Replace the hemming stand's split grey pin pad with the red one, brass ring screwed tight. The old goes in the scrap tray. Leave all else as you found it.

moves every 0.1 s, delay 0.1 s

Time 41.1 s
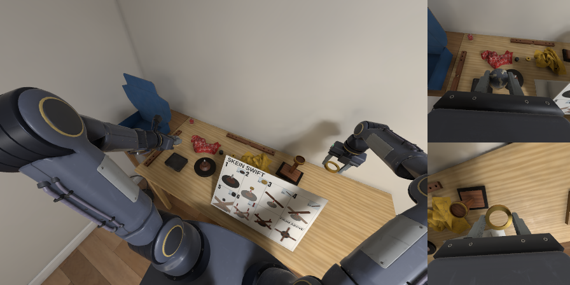C549 R638651344500600500575500434059e612569274 L450639374535567565588500453038e439535291

L472544500500491500500
L476548500500491500500
L480549500500491501500
L484548500501491501500
L487548500501491500500
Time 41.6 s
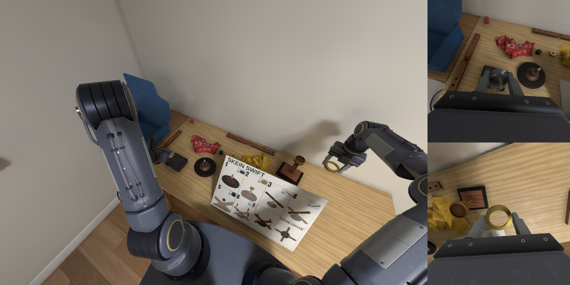C549 R638651344500600500575500434059e612569274 L438665374523568570595500469038e444551323

L491542499500492500500
L495533499500494500500
L498517499500497500500
L499505499
hold
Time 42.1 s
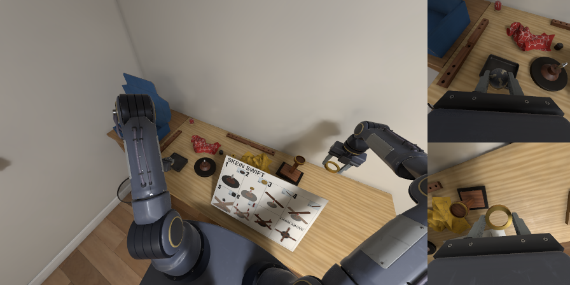C549 R638651344500600500575500434059e612569274 L435680374517568572597500477038e445565336

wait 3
L501499499
hold
L501499499
hold
hold
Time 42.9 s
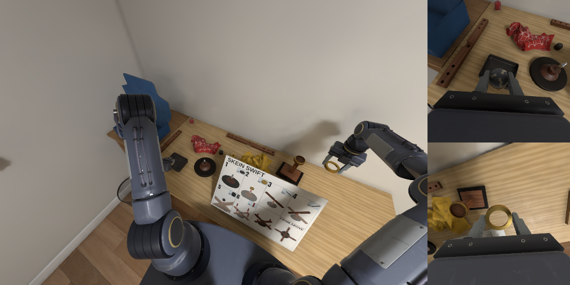C549 R638651344500600500575500434059e612569274 L436680374517568572597500477038e445565336

hold
L503505507
L506511516
L508520523
L508527523
L505530515
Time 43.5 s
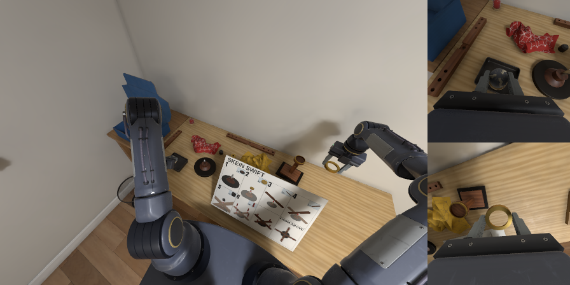C549 R638651344500600500575500434059e612569274 L439687382517568572597500477038e447570340

L502529506e507532517
L500520500e505523511
L500512499500500500514
L499505499500499500513
L499501499
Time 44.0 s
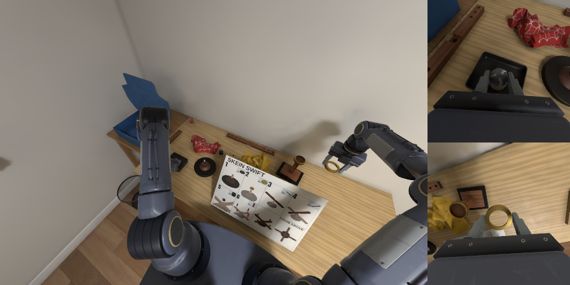C549 R638651344500600500575500434059e612569274 L440699385517568572597500477038e450583347

hold
hold
L500499499
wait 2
L499489495
L498477492
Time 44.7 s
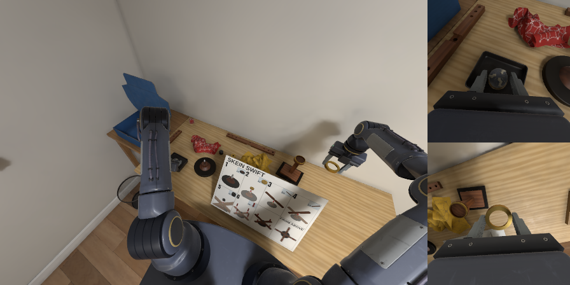C549 R638651344500600500575500434059e612569274 L440698385516568572597500478051e450583347

L496465492501496500500
L495458496501492500519
L495458511501490500500
L495465527501489500500
L495472539501488500500
